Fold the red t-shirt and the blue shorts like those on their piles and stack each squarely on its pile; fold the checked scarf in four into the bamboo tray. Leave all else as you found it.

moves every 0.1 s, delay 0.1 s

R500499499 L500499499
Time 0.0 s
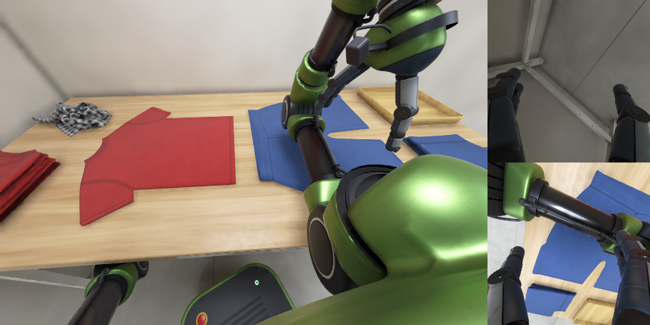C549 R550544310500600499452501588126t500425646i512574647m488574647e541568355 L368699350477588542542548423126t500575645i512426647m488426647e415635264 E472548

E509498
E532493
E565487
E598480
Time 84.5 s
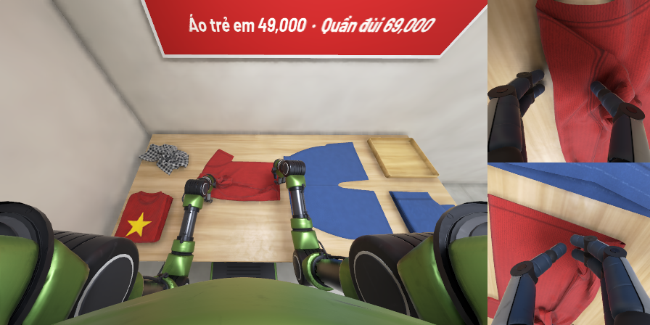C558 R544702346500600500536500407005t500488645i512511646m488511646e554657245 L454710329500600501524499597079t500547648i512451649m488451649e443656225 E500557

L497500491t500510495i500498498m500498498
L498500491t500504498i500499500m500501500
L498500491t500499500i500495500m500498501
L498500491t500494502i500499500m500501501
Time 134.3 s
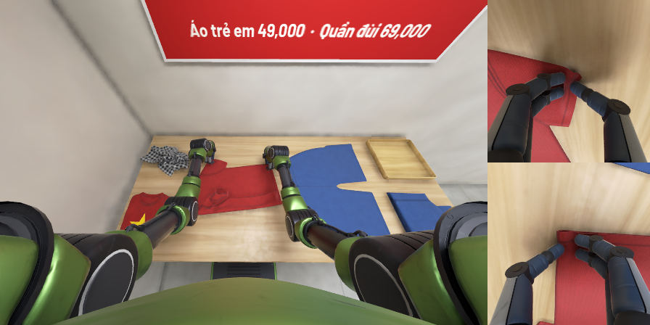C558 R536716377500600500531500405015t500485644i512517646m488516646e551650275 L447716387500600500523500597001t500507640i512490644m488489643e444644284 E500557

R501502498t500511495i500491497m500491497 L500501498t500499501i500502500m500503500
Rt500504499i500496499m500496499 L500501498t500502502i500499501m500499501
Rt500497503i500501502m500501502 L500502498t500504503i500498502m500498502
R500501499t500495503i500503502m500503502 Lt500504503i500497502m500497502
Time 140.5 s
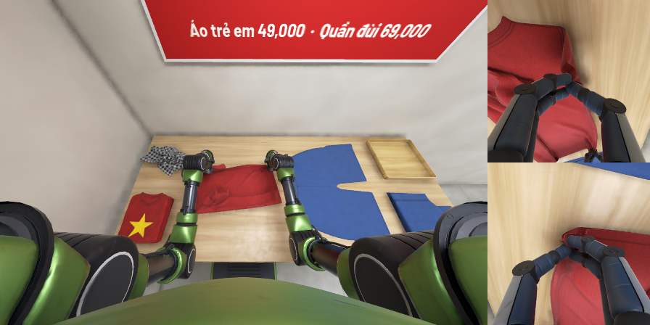C558 R536709371497598521532521408000t500495641i512506644m488506644e553655258 L452694358499599516525485596000t500505641i512495644m488494644e445656248 E500557

R502495489510499501500 L503496478508502500500
R502495489510498500500 L503497478508502500500
R502495489510498500500 L503497478508502500500
R501496489510499500500 L503498478507503500500
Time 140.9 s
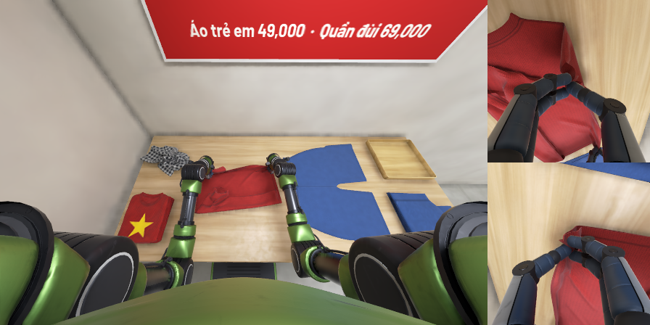C558 R537708368495595532533531411000t500495641i512506644m488506644e554656250 L453693351499597524527477593000t500505641i512495644m488495644e444657237 E500557

R501498489510499501500 L504499478507503500500
R501499489510499500500 L504502477508503500500
R502501490510499500500 L503506476509503500500
R502503490510498500500 L503510474509503500500
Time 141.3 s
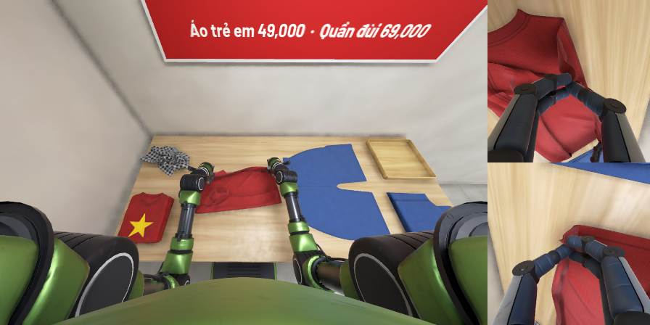C558 R537707365494591542534541415000t500495641i512506644m488506644e555657242 L454693345500595532530469590000t500505641i512495644m488495644e444656226 E500557

R502504490510498500500 L503513474509503500500
R501504489510498500500 L504516474509503500500
R501505489510499500500 L504517474509504499500
R501505489510499500500 L504517475509504499500
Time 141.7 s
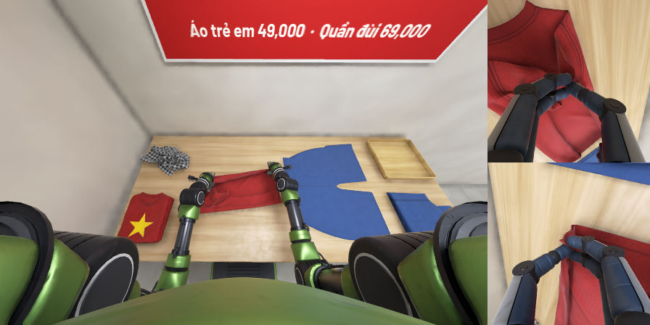C558 R537708363493586551536550421000t500495641i512506644m488506644e555657236 L455697337501591542533461586000t500505641i512495644m488495644e443653214 E500557

R502505489510499499500 L503516476509504500500
R502505489510499499500m500482491 L503515477509503500500
R503505489509499499500 L503515477509503500500
R503505489508499500500 L503513479509503500500
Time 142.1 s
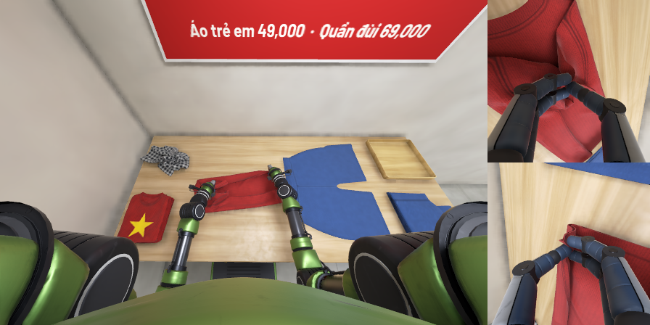C558 R538710360493580560537558428000t500495641i512506644m488506644e556656231 L457702330503586550537452580000t500505641i512495644m488495644e442650204 E500557

R503505490508499500500t500521487 L502511482508502501500t500479487
R502504491507499500500i500482491 L501509486506501501500
R502503494 L500507489505501501500
R501501497503500499500 L500504493
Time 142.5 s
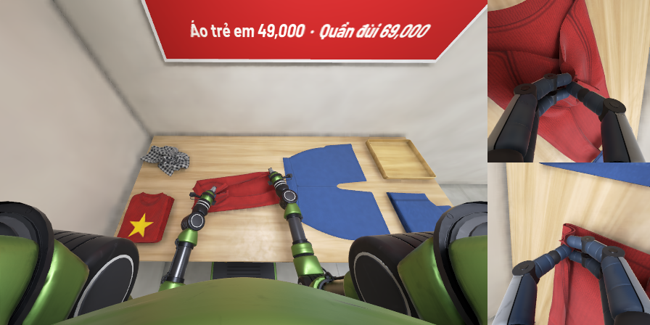C558 R538711357492575566538564433000t500495641i512506644m488506644e556656227 L457706325504582557539446575000t500505641i512495644m488495644e440647198 E500557

hold
hold
hold
R500499499
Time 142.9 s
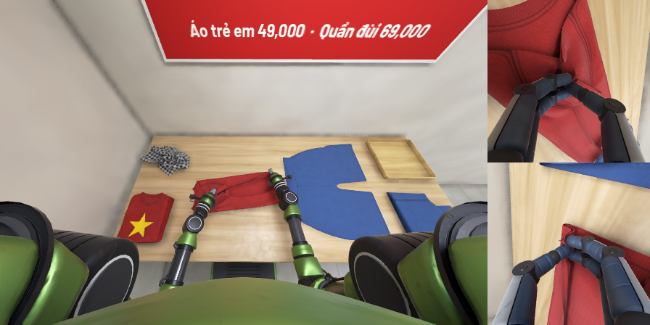C558 R539711357493573567539564434000t500495641i512506644m488506644e556656226 L457707324504581559540445573000t500504641i512495644m488498643e440646196 E500557

Lt500480488i500518491
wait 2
Li500519490m500514492
R500500500 L500500500
L500500501
hold
L500500500
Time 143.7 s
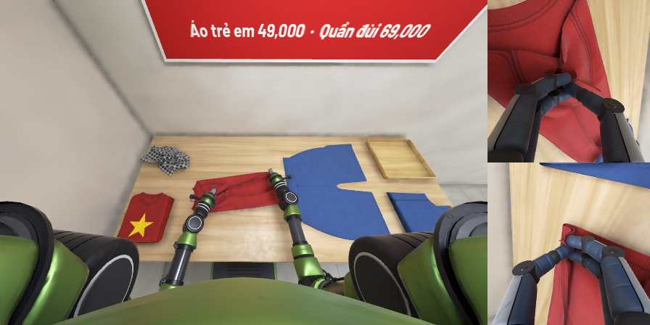C558 R539711357493573567539564434000t500495641i512506644m488506644e556656226 L457707324504581559540445573000t500503641i512494644m488500642e440646196 E500557

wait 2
R500500498 L500500497
R501500497 L501501495
R501501494501500500500 L501503493
R501501492 L501504490500501500500
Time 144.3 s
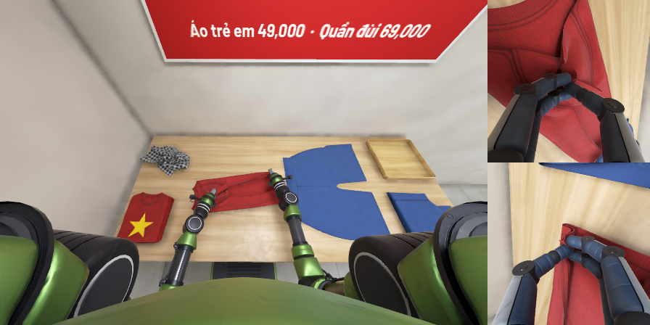C558 R539711356493573567538565434000t500495641i512506644m488506644e556656225 L458707323504581559540445573000t500503641i512494644m488500642e440646196 E500557

R502502489 L501505487
R502502488501500500500 L501505485500501500500
R502502488502500500500 L502506485
R502502489 L502505486500501501500
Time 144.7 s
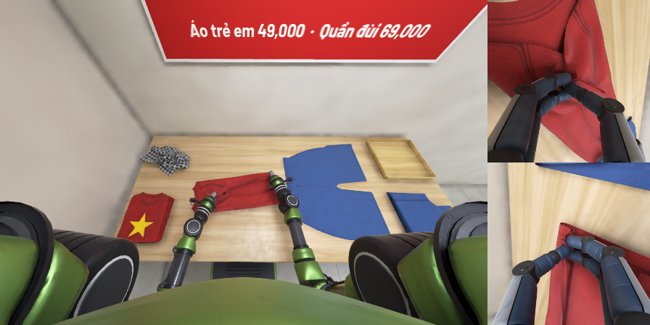C558 R539712353493573568538565435000t500495641i512506644m488506644e556655223 L458709319504581559540445573000t500503641i512494644m488500642e439645193 E500557

R501502491 L501504489
R501502493 L501503491500501500500
hold
hold
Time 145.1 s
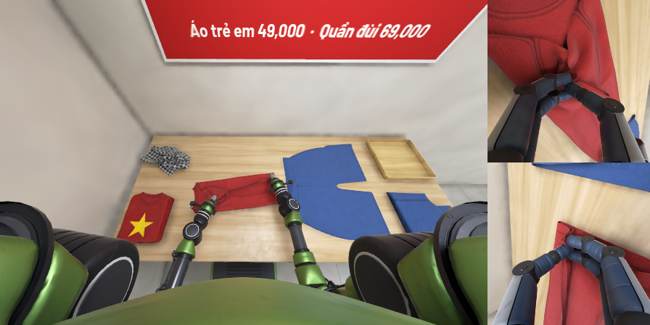C558 R540713350493572569538566436000t500495641i512506644m488506644e556655220 L458710316504581559541445573000t500503641i512494644m488500642e438644191 E500557

hold
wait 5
R500499499t500519488i500484492m500484492 Lt500482489i500517491m500512493
R500498499t500508496i500494497m500494497 L499499500500501501500t500494497i500507497m500502499
R500498499500499501500t500493502i500506501m500506501 Lt500509503i500494501m500489503
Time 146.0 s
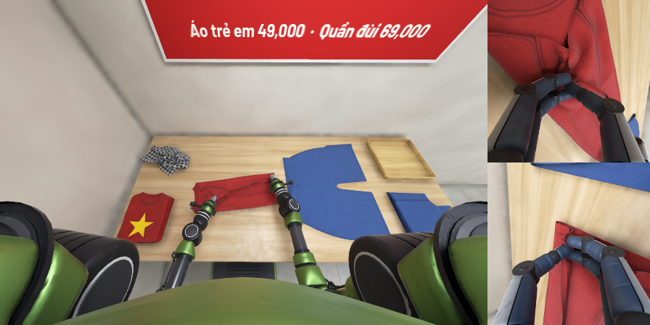C558 R540713350493572569538566436000t500495641i512506644m488506644e556655220 L459710316505581559541445573000t500503641i512494644m488500642e438643191 E500557

R500497499t500487504i500511503m500511503 L499498500t500515505i500489502m500484504
Rt500485504i500512502m500512502 L500497499t500517505i500487502
R501498498500500500500i500509502m500509502 L500496499i500491502
R501498497t500496501i500503501m500504501 L500496498t500504501i500496501
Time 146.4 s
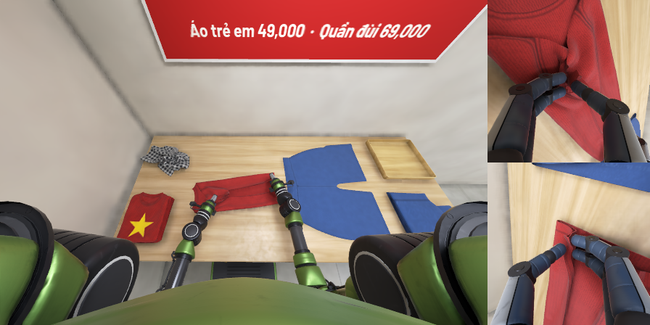C558 R540712350491572569538566436012t500485645i512514646m488514646e556654220 L458710316505581558542445572011t500515645i512486646m488487646e439643191 E500557

R501499495 L500496498
R500499493497499499500t500501500m500499500 L501496495t500499500m500499500
R501499491494498498500 L502496493i500501500
R502498490492498497500 L502494491497501501500
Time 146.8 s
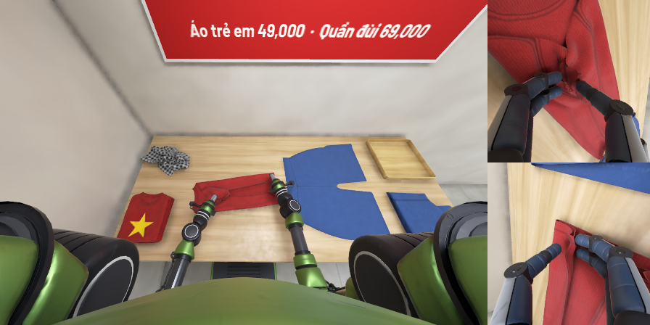C558 R540712349492572569539566435020t500481646i512518647m488518647e556654218 L458709315505581559542445572019t500519646i512482647m488483647e438643190 E500557

R502498489490497496500 L502492490494503502500
R502495489488496495500 L501489490491504503500
R502492488485494494500 L499486490488506504500
R502485489483493494500 L496482491486507506500
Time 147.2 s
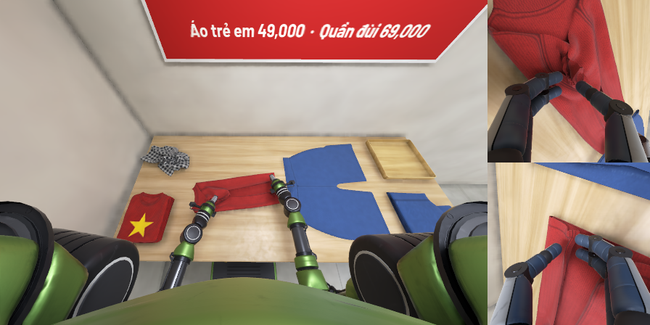C558 R540711345492579561544558431019t500481645i512517647m488517647e556654217 L459706312505584555545449574019t500519646i512483647m488483646e437642188 E500557

R503478491481493494500 L493479493483509507500
R504473494481493494500 L491479496483509507500
R504473497482493494500 L489480499484509506500
R503478499485494495500 L490484499487507504500
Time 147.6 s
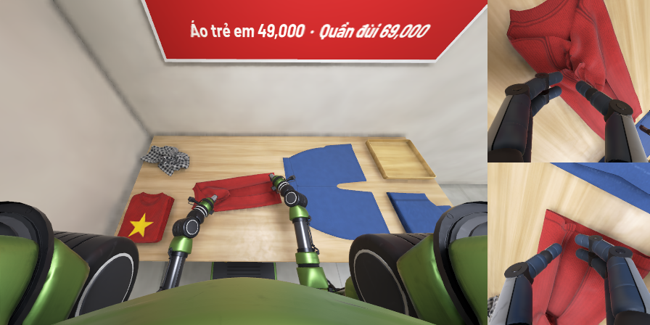C558 R540706342493589545553541426019t500482645i512517647m488517647e555654219 L458700310504592540555465576019t500519646i512483647m488483646e442643189 E500557

R502486499 L493490500492505503500
hold
L499498499
R500498499500500499500
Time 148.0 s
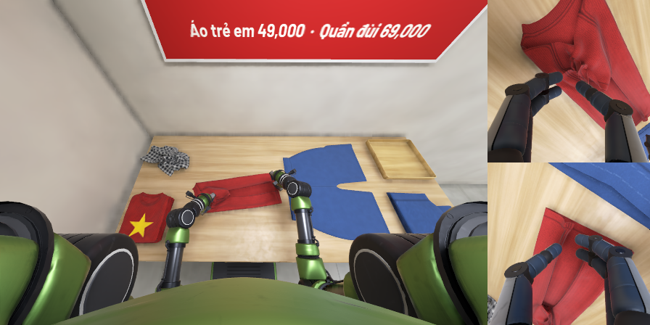C558 R541700341495594533559529424019t500482645i512517647m488517647e555655224 L455697309502596529561475575019t500519646i512483647m488483646e445645193 E500557

hold
hold
hold
R496499498499498500500t500496500i500505500m500505500 L498499503500501500500t500504500i500495500m500495500
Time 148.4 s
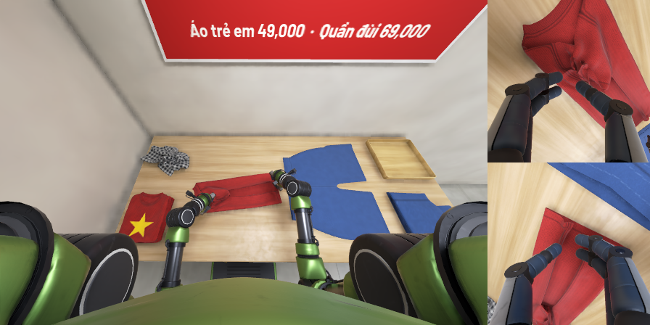C558 R541700341496595532559528424019t500482645i512517647m488517647e555655224 L455697309502596529561476575019t500519646i512483647m488483646e445645194 E500557

R492498495499496499500 L496498506499502500500
R487496491498494498500t500496500 L493497512498504501500
R482495487497491497500i500502500 L491497517496506502500
R476494484496489497500 L489496521495508502500
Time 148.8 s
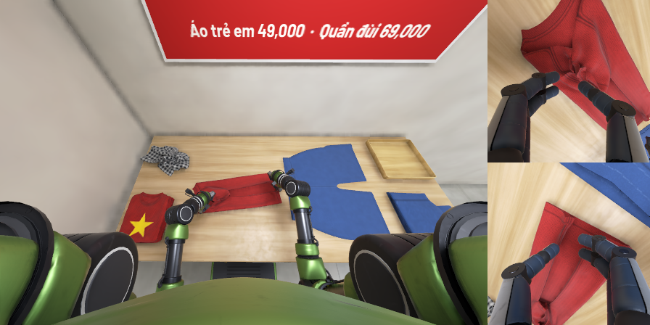C558 R539699340496595531562527427027t500478646i512522647m488521647e555655224 L454696312502596528563477574027t500522646i512479647m488479647e447647196 E500557

R471493482495487496500 L487496524495509502500
R468493481495486496500 L486495525495510503500
R466494480495485496500 L485496525494511503500
R465494481495485496500 L486496524494511503500
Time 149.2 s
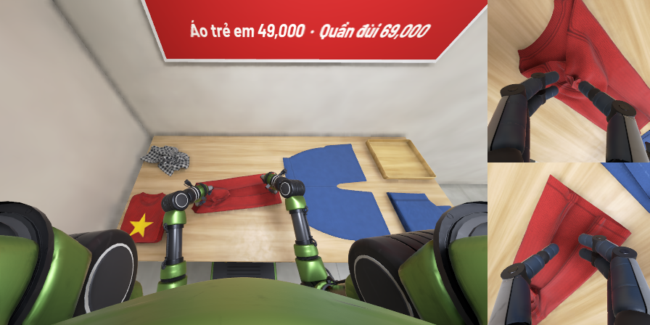C558 R530697334496597526573520435028t500477646i512522647m488522647e557655223 L450695319502598522571483568027t500523646i512478647m488478647e449651208 E500557

R465495481494485496500 L486496523494510503500
R464495482494485495500 L487497522494510503500
R463495482494485496500 L488497520494510503500
R462496483495485496500 L488498518494510503500
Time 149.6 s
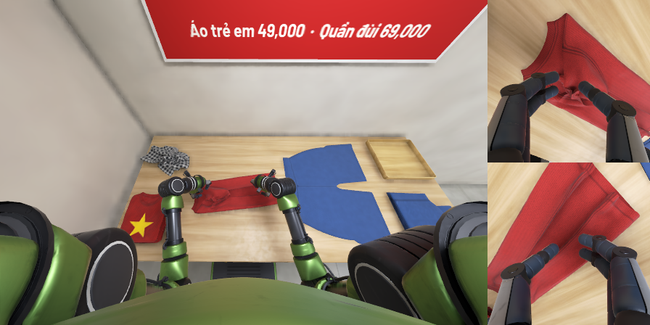C558 R519696328498598519584512447028t500477646i512522647m488522647e559656226 L446694326501599515579490561027t500523646i512478647m488478647e448655222 E500557

R462497483495485496500 L489498516494510502500
R461498484495486497500 L489499514495510502500
R460499484496487498500 L490499513497510501500
R458500484497488499500 L489499512498509501500
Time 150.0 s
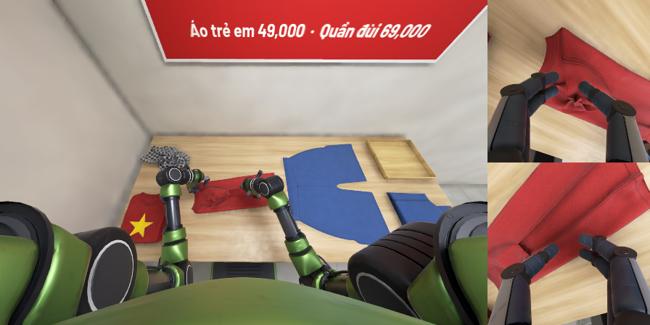C558 R507695323500599514592506461028t500477646i512522647m488522647e559656230 L442694331500600509585495552027t500523646i512478647m488478647e446657234 E500557

R456501484497488499500 L489499512498509501500
R454501485497488500500 L490501511498508500500
R453501486497488500500 L490501511498508500500
R452501485497488500500 L490502510498508500500
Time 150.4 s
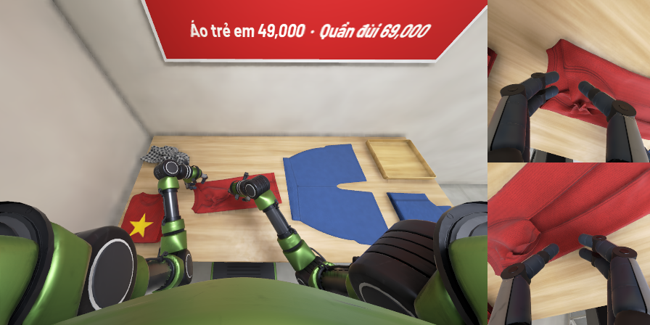C558 R493696318500599511596503473028t500477646i512522647m488522647e557657236 L439694335501600507590497543027t500523646i512478647m488478647e444657241 E500557

R452501485497488500500 L490502510498508501500
R451501486497488500500 L490503509498509501500
R451503486496488500500 L491503508498509501500
R451503487496488500500 L492504508498509500500
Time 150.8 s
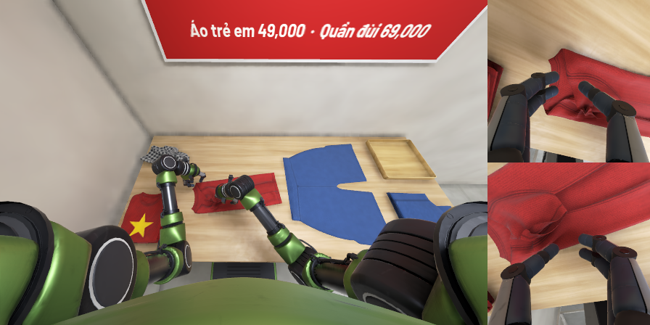C558 R477696313499600508599502486028t500477646i512522647m488522647e552657242 L435695338500600504594498535027t500523646i512478647m488478647e442656247 E500557

R452503488497488500500 L493504507499508500500
R453504488497488499500 L493505506499508500500
R454504489497488499500 L494506505499508500500
R455505489497488500500 L495506504498508501500
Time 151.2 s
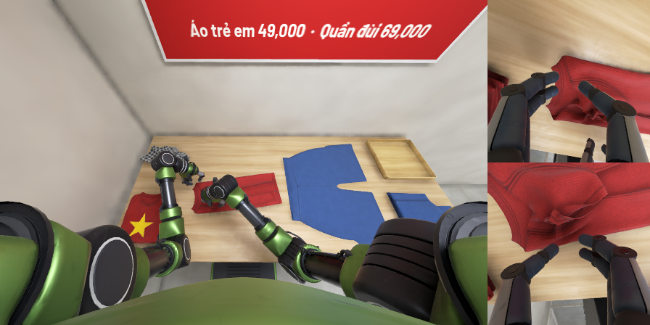C558 R462698309500600504600500499028t500477646i512522647m488522647e544655249 L433697341501600503597499526027t500523646i512478647m488478647e440655252 E500557

R457505491497488500500 L497508503498508501500
R459508492498490500500 L499509502498507501500
R462510493498492500500 L500512501499506500500
R466516493 L500517500
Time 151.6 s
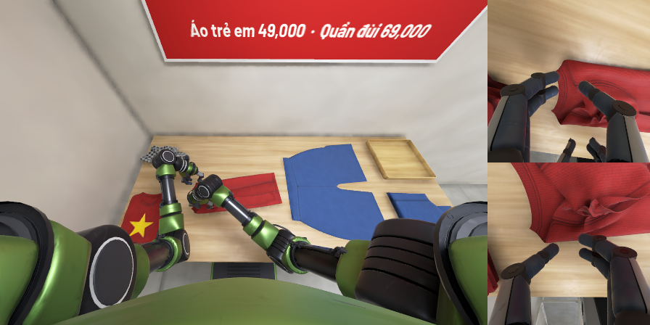C558 R448700307501600501599499511028t500477646i512522647m488522647e535653255 L432700342500600500598500518027t500523646i512478647m488478647e439655256 E500557

R472520494 L500521499500502500500
R479521495 L501520499
R485517497 L501517498
R491510498 L501511499
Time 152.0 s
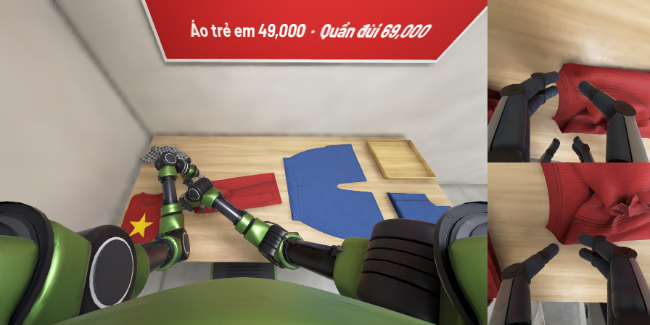C558 R439707305501600500599499514028t500477646i512522647m488522647e528650258 L432706342500600500599500515027t500523646i512478647m488478647e439655257 E500557

hold
hold
hold
R501500499 L501499499
hold
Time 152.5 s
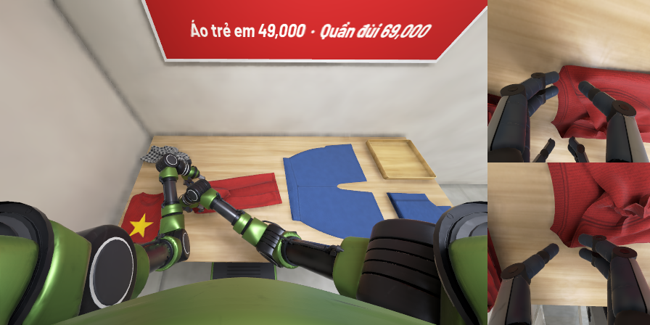C558 R437708305500600500599500514028t500477646i512522647m488522647e526650259 L432709342500600500599500515027t500523646i512478647m488478647e439655256 E500557

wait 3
L502498499
hold
hold
L501499499
hold
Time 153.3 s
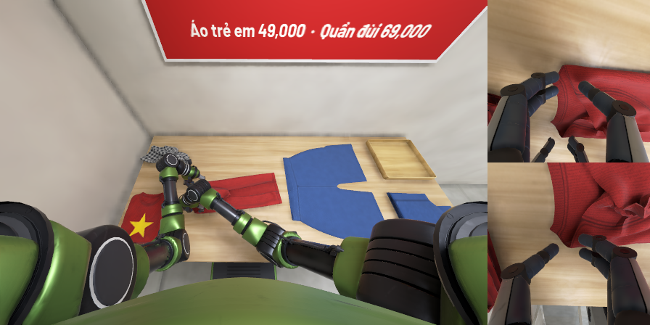C558 R437709305500600500599500514028t500477646i512522647m488522647e526650259 L432708342500600500599500515027t500523646i512478647m488478647e439655256 E500557

hold
R502502499 L501502499
R502506500500499500500 L502505500
R503510500 L502509500
R503511500 L503511501
R503512500 L503512501500501501500
